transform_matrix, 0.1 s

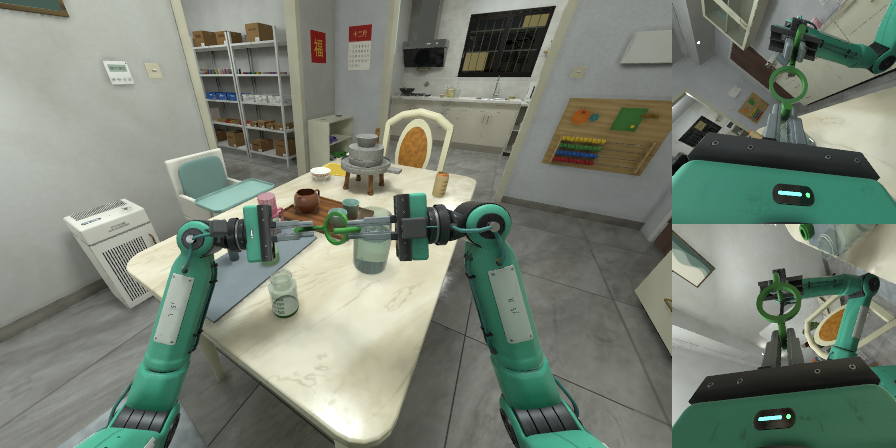R 508 27 1032, -6 99 -11, -46 -12 -88, 10. L 553 125 995, 23 -97 3, -49 -15 -86, 10. Base. Camera 144 12 1264, 85 11 -52, 13 -99 0
right matrix: 0.887 -0.457 -0.062 0.508 0.005 -0.123 0.992 0.027 -0.461 -0.881 -0.107 1.032; gripper: 0.010
left matrix: -0.841 -0.488 0.234 0.553 -0.185 -0.146 -0.972 0.125 0.508 -0.861 0.033 0.995; gripper: 0.010
base: 0.000 0.000 0.000

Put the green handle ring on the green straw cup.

right matrix: 0.888 -0.456 -0.062 0.507 0.006 -0.123 0.992 0.027 -0.460 -0.881 -0.107 1.032; gripper: 0.000
left matrix: -0.840 -0.489 0.234 0.553 -0.186 -0.147 -0.972 0.125 0.509 -0.860 0.032 0.995; gripper: 0.035
